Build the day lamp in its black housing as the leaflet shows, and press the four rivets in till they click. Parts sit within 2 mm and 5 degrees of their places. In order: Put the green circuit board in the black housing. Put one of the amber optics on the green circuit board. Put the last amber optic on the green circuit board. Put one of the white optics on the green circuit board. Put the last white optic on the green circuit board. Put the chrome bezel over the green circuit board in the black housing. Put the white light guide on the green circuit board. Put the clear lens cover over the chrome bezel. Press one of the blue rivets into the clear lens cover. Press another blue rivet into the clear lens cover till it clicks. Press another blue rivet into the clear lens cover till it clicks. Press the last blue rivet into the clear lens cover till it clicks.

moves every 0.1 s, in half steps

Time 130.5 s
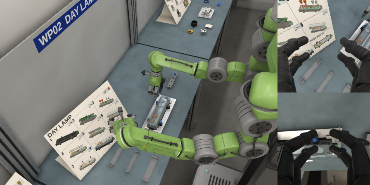C547 R516769502499600500547500588023t518480647i518519647m482519646r482480647e590708476 L470732421481564574597500525060t518538647i518462647m482462646r482538646e555718373

R554498596499522498500
R556504595499522498500
R555504594502522499500
R555504594502522499500
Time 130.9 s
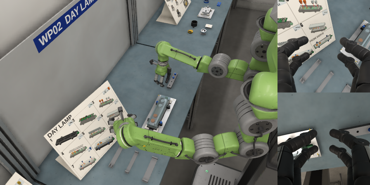C547 R526769522500600499560501580023t518480647i518519647m482519646r482480647e594707483 L470732421481564574597500525060t518538647i518462647m482462646r482538646e555718373

R555504594502522499500
R555504594502522499500
R555506594502522499500
R554508592500522500500
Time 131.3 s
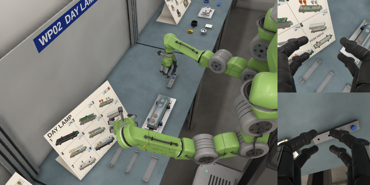C547 R536770539500600500571500570023t518480647i518519647m482519646r482480647e596707491 L470732421481564574597500525060t518538647i518462647m482462646r482538646e555718373

R552516588500522500500
R547526582503518501500
R533534555503512501500
R519538526503506501500
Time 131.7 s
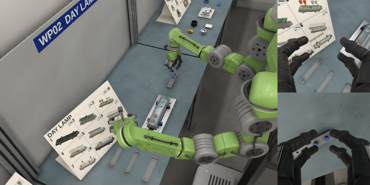C547 R546776558500600499581501559023t518480647i518519647m482519646r482480647e597707500 L470732421481565574597500525060t518538647i518462647m482462646r482538646e555718373

R507524506
R502508499
R499498498502500499500
hold
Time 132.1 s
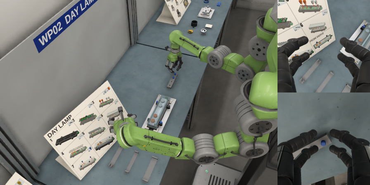C547 R547779559500600500581501558023t518480647i518519647m482519646r482480647e597708500 L470732421481565574597500525060t518538647i518462647m482462646r482538646e555718373

R501498497
R501500497
R501510497
R501520497
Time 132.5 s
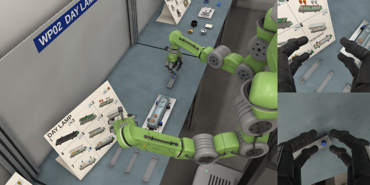C547 R547780559500600500581500558023t518480647i518519647m482519646r482480647e597708500 L470732421481565574597500525060t518538647i518462647m482462646r482538646e555718373

R501522497
R501518497t500503500i500497500m500498500r500503500
R502512499t500505500i500494500m500495500r500506500
R502506499t500505500
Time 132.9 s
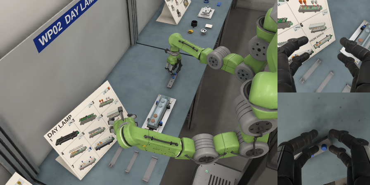C547 R547784559500600500581500558018t518483647i518517647m482517646r482483647e596710501 L470732421481565574597500525060t518538647i518462647m482462646r482538646e555718373

Rt500505500i500494500m500495500r500506500
Rt500505500i500494500m500495500r500506500
Rt500505500i500494500m500495500r500506500
Rt500505500i500494500m500500499r500501499
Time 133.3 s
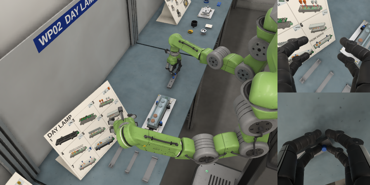C547 R547784559500600500581500558004t518490647i518510647m482513647r482488648e597710501 L470732421481565574597500525060t518538647i518462647m482462646r482538646e555718373

Rt500505500i500494499m500500499
Rt500505500
Rt500502499i500495498m500494499r500507498
Rt500505497i500490495m500488496r500513496
